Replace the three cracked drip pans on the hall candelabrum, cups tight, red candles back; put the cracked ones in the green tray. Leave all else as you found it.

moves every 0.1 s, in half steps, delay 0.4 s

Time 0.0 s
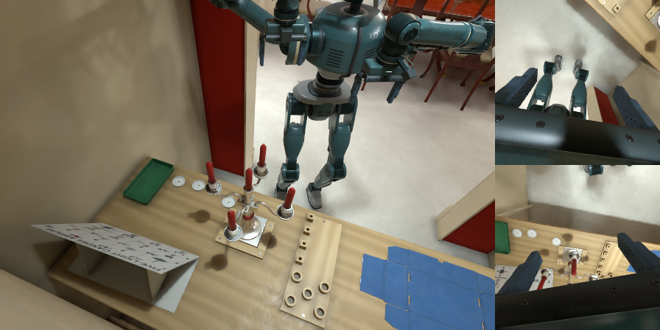C550 R529611451499600500600501504110e481577505 L598626421500600501400500497110e668587445

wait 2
R498500500500502500500
R494500500500508498500
R488500500498512496500
R484500500498516496500e492510514
R480502500498520496500e492510518
R478502499498526494500e490512520
R474504499498530492500e489518522
R470506501498532490500e487524522
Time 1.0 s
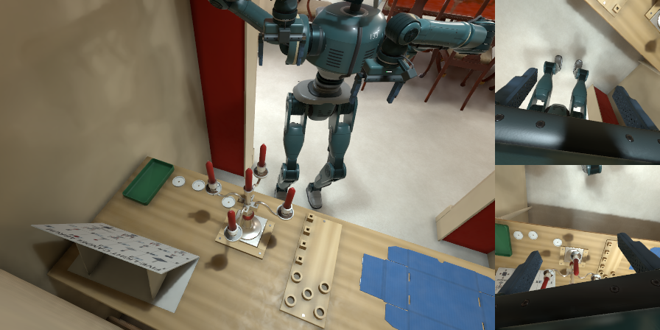C550 R528611451501600499600499498110e480579506 L598626421500600501400500497110e668587445

R468508501500534488500e485530522
R468510501500538486500e485532522
R470512499502540486500e484534520
R470516499502542484500e484540518
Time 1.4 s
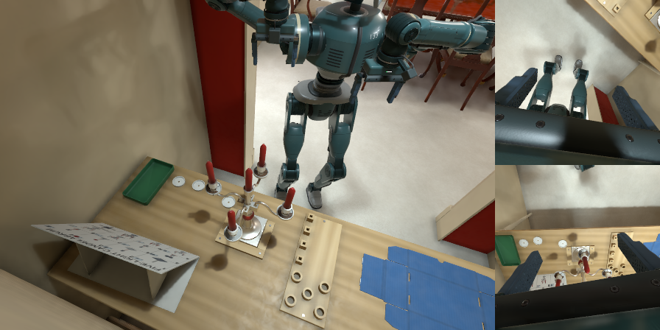C550 R523612451506600497597494479110e477582511 L598626421500600501400500497110e668587445

R470520499504542484500e484542516
R474522497506544482500
R478524493508544480500
R484528490510542480500e486550500
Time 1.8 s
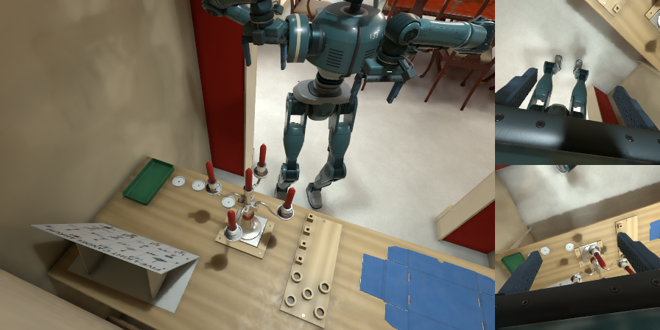C550 R516614451515599494586484452110e473590515 L598626421500600501400500497110e668587445

R488530488512540482500e488548492
R494532484514540482500e488550488
R502532480516538482500e489550478
R507532478518536482500e491548474
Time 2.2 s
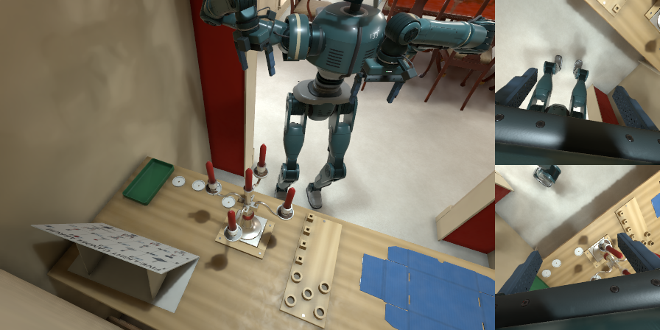C550 R511619450527596491564476427110e470601517 L598626421500600501400500497110e668587445

R513532476520534484500e493544468
R519528474520532488500e495534462
R525526471520530492500e497528458
R529524471520530494500e501522454
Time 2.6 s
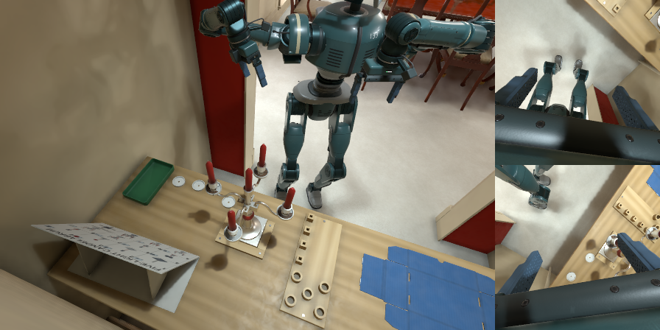C550 R510626446538592492537477410110e468611513 L598626421500600501400500497110e668587445

R531520471522528497500e503518452
R533516471522526501500e507508448 Le502496500
R533514471520526504500e509498450 Le502498502
R533510471520528508500e509490450 Le500500504
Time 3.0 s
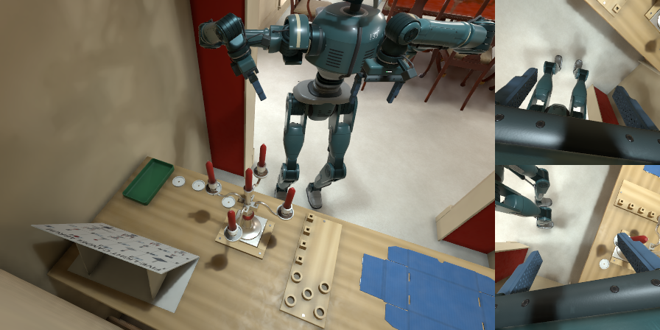C550 R514632441544590496513489402110e468617505 L598626421500600501400500497110e668587445

R531508471518528512500e513484450
R525506475516528514500e513478458
R522504479514528516500e513472464
R518500480512528518500e513466468
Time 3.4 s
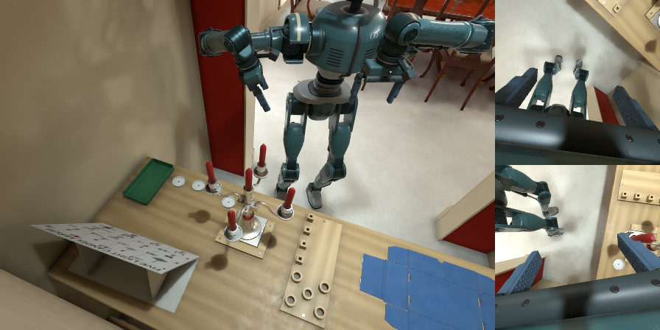C550 R521635435543590501494504400110e469618494 L598626421500600501400500497110e668586445

R512496480510528520500e515462470
R508496482508528520500e513460478
R502494486506526520500e514462482
R498494486504526520500e512464488
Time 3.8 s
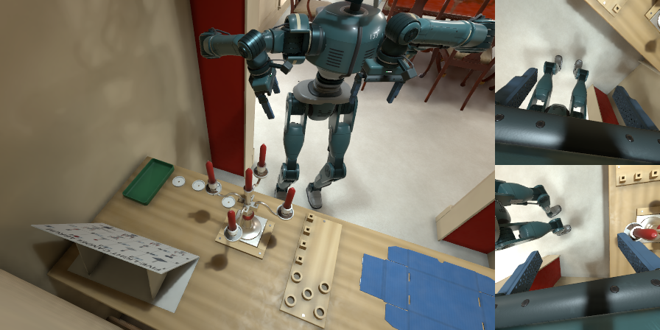C550 R526636430534594504473514405110e472612486 L598626421500600501400500497110e668586445

R496492488502526518500e512464492
R494490488500526518500e512464494
R490490490500524516500e512466496
R488492492498522514500e510470500
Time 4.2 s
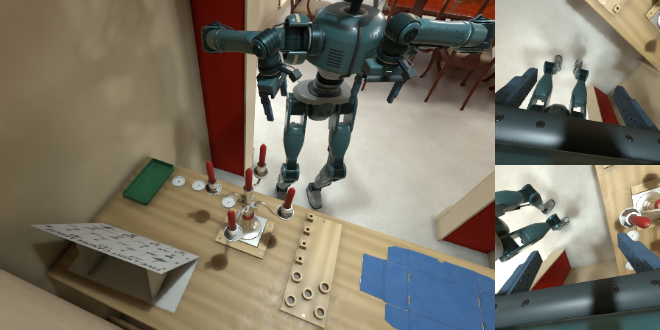C550 R527635426521598504452514413110e475604481 L598626421500600501400500497110e668586445

R488492494498520514500e508474502
R490490496498518512500e508476502
R492492496498514510500e508480500
R492494496498512508500e506484502
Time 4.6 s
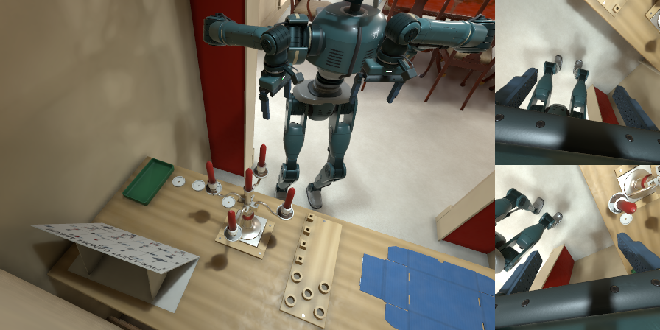C550 R526633424510599502436508424110e477597481 L598626421500600501400500497110e668586445

R494496498500508504500e504488502
R496496498500504502500
hold
hold
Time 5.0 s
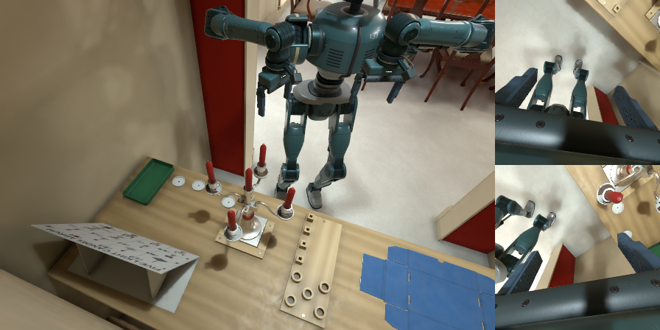C550 R524632423502600500427501432110e479593481 L598626421500600501400500497110e668586445

hold
B502499498
B508496493
B517491485
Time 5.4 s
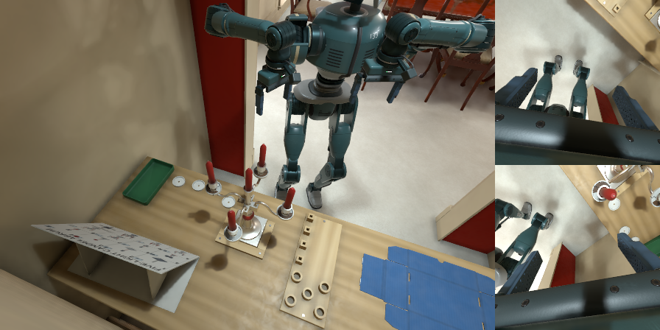C550 R523631422500600500425500434110e479592481 L598626421500600501400500497110e668586445

B527485476
B537479467
B545474460
B551470454
B555468450
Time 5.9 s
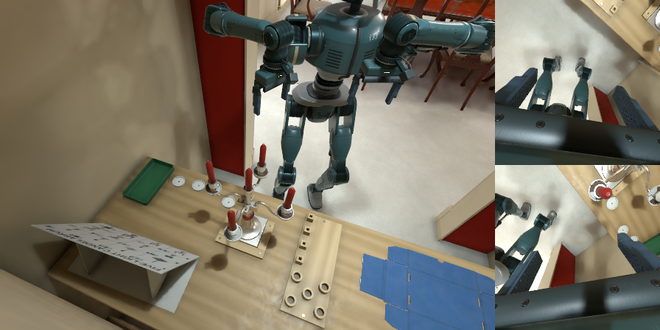C550 R518631421500600500423500436110e474592480 L593626417499600500400499500110e662586436

B558466447
B559465446
B558465447
B557466448
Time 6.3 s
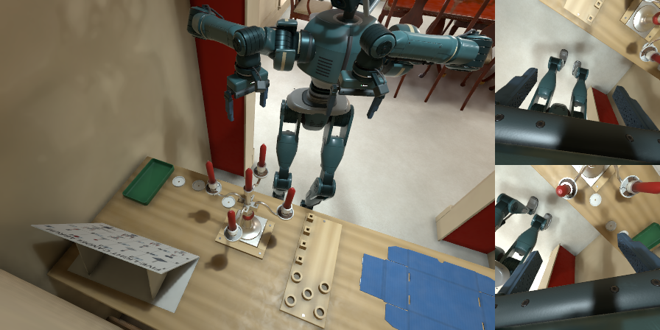C550 R495631412500600500416500446110e458592476 L569626399500600501401500512110e638586409

R500500502 B554469451
B549472456
B542475461
B534480468
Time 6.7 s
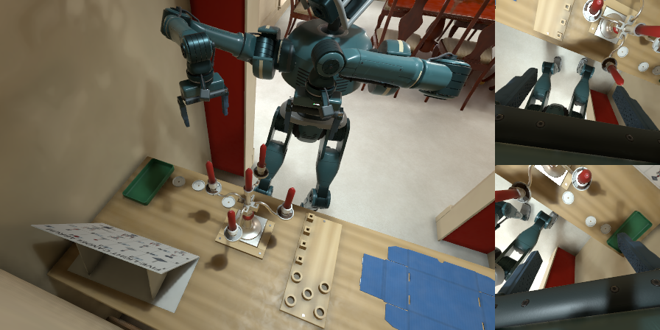C550 R464631405500600500408500460110e437592474 L535626381500600501404500527110e605586380

B526485476
B517491485
hold
hold
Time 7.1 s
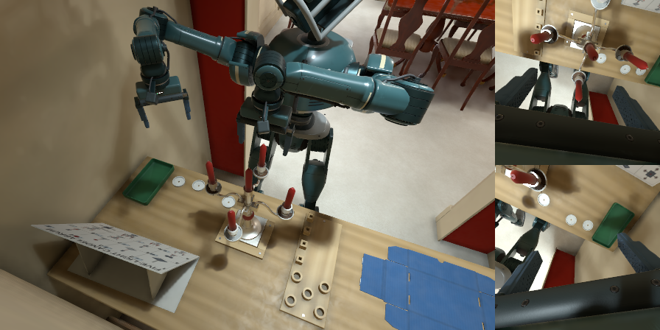C550 R438631403500600500404500472110e422592475 L506626371500600501408500539110e578586362

hold
hold
hold
hold
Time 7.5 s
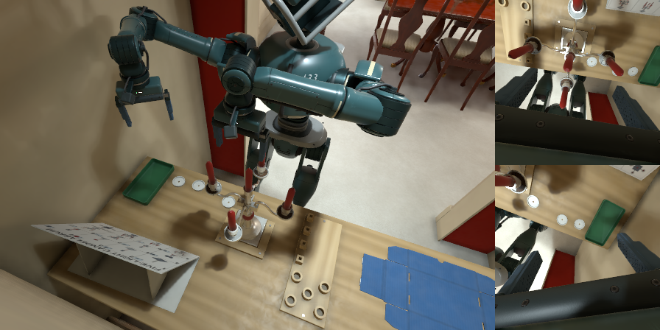C550 R431632403501600500403501475110e419592476 L497626368500600501410500543110e571586358

hold
hold
L518508494500500500460
L538518487500502500460
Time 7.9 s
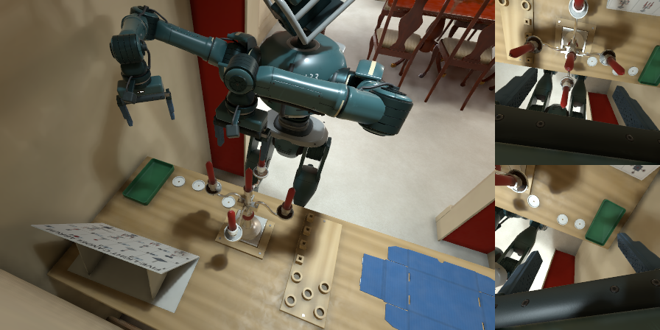C550 R431631404500600500403500475110e419592476 L498626369500600501410500543110e571586358

L566534478500502502460
L587546472500502502460
L597554468502504502460
L597560468502506502465
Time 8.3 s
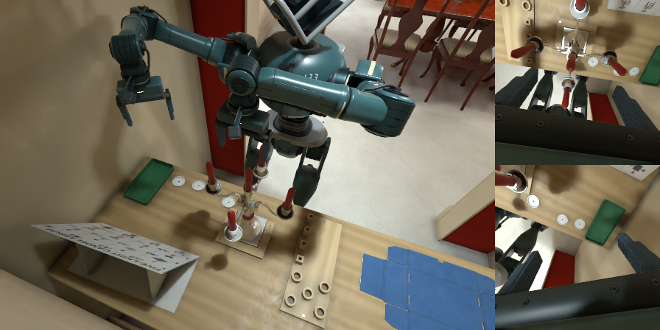C550 R431631404500600500403500475110e419592476 L502628367500600501410500543099e575587356

L593566474500504502500e606538489
L584568480500504502500
L558558489
L534546495
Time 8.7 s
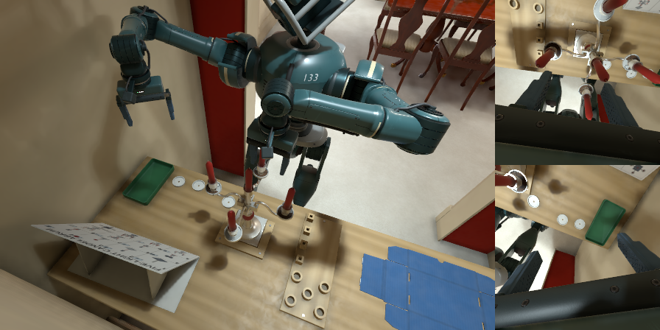C550 R431631404500600500403500475110e419592476 L521639361498600501411497546063e596595350

L512524498500500500500
L504508500
hold
hold
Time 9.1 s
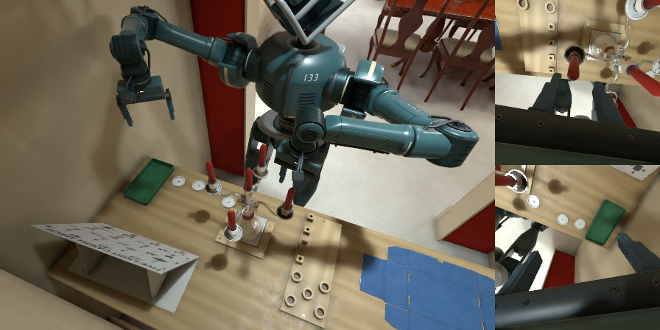C550 R431631404500600500403500475110e419592476 L534651358496600501412496547046e610602350

L498520500500500500486
L498542500
L498558502
L498562500
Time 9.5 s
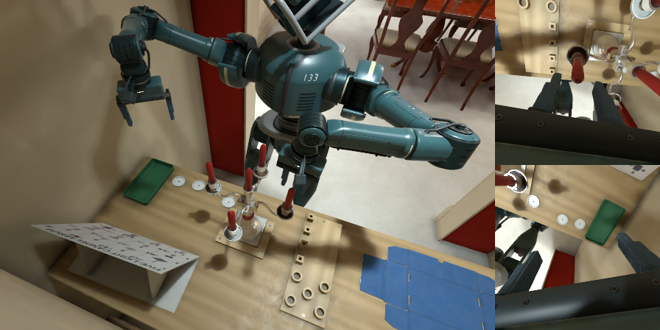C550 R431631404500600500403500475110e419592476 L534652358496600501412496547046e611603350

L498552500
L498536500
L500518500
L500506502
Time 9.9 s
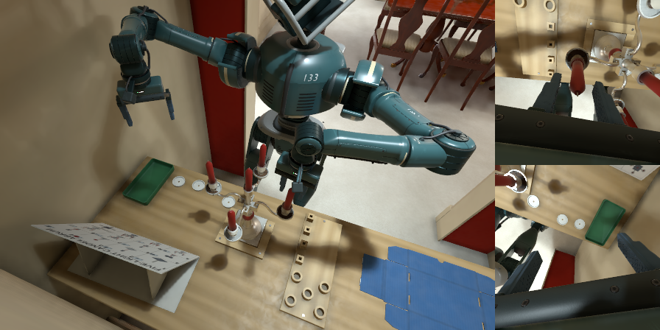C550 R431631404500600500403500475110e419592476 L534663358496600501412496547044e611608349

hold
L500500500500500500484
hold
hold
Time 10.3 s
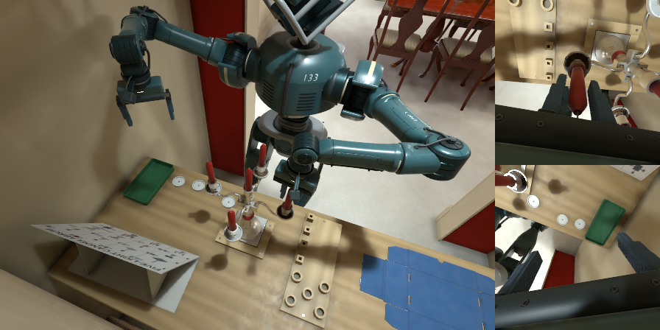C550 R431631404500600500403500475110e419592476 L534668358496600501412496547032e610610349

hold
L500500500500500500493
hold
hold
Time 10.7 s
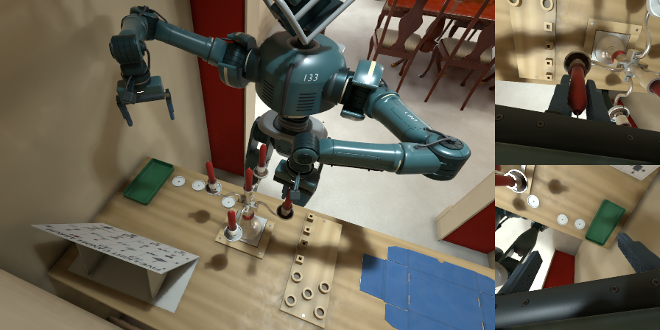C550 R431631404500600500403500475110e419592476 L534668358496600501412496547020e610610349

hold
L500484500
L500466498e500476504
L502456496
L506458492
L513470470500498498500
L523488443500494498500
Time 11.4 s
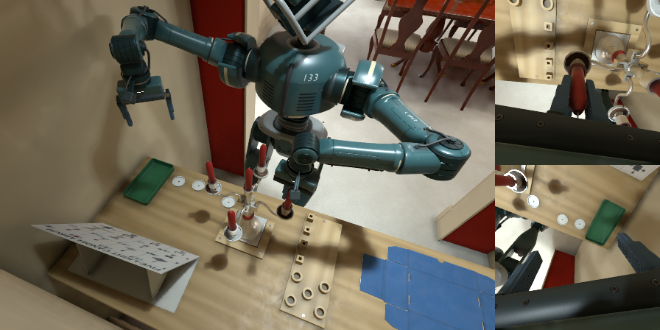C550 R431631404500600500403500475110e419592476 L534666358496600501412496547020e611608349

L530524425500492498500
L534558421500490498500
L532582427500488498500
L529596437498486498500
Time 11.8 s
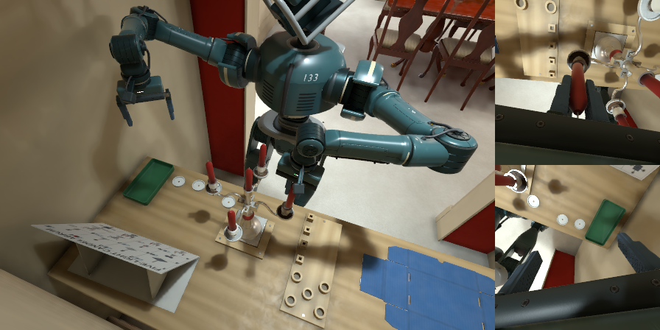C550 R431631404500600500403500475110e419592476 L536658354497600501411497546020e613606350

L519602446498486498500
L513606452498486498500e494536496
L509608458498486498500
L505612460498486498500
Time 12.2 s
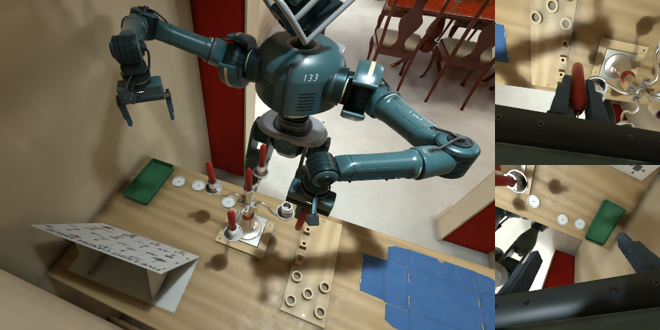C550 R431631404500600500403500475110e419592476 L542671338498600502408497539020e618614350

L501608466498488500500
L497600470498490500500
L498580482
L498554492
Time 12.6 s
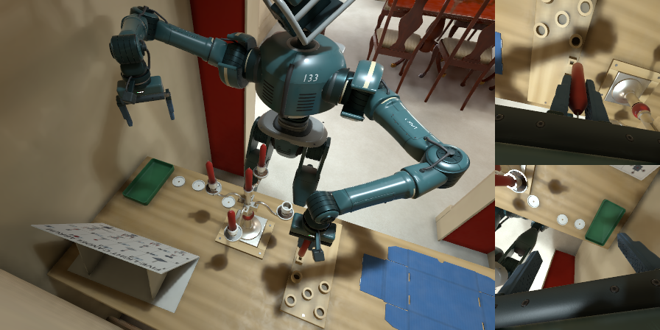C550 R431631404500600500403500475110e419592476 L545694328500600501404500529020e614623349

L498524498500498500500
L498508500
hold
hold
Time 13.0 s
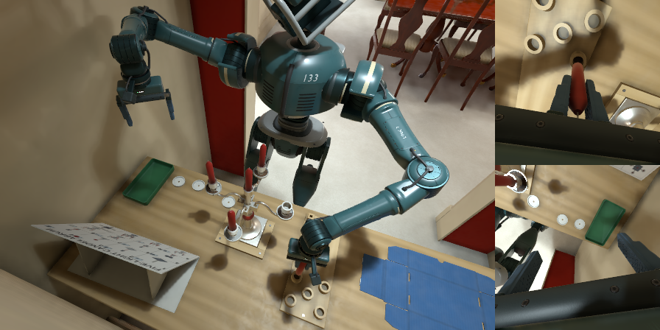C550 R431631404500600500403500475110e419592476 L545713323500600500403500523020e610631349

hold
L500502500
L500504498498500500500
L500508500
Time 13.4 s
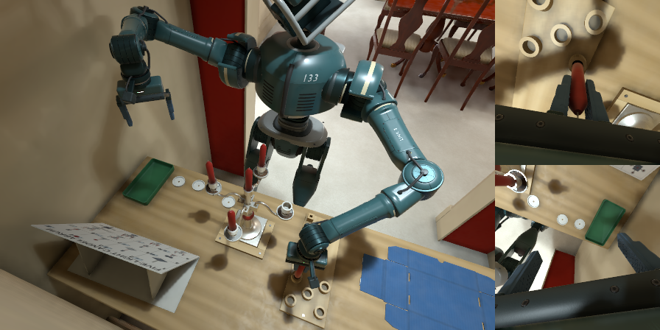C550 R431631404500600500403500475110e419592476 L545715323500600500403500523020e609632349

L500508500
L500508500
L500508500
L500510500
L500512500
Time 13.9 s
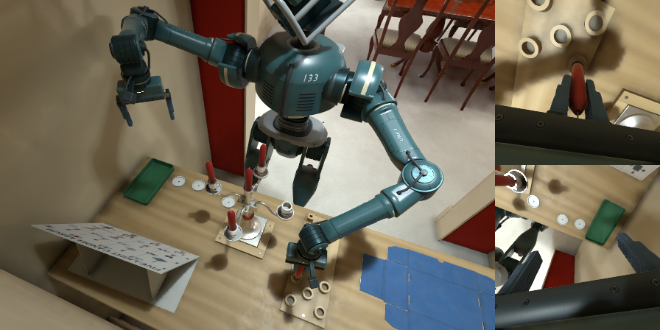C550 R431631404500600500403500475110e419592476 L545716323500600499403501523020e609632349

L500512500
L500510502
L500510500
L500510500
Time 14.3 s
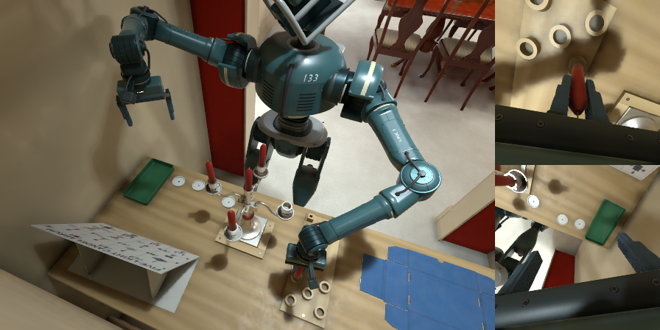C550 R431631404500600500403500475110e419592476 L545718323500600499403501522020e609633349

L500510500
L500510500
L500510500
L500510500
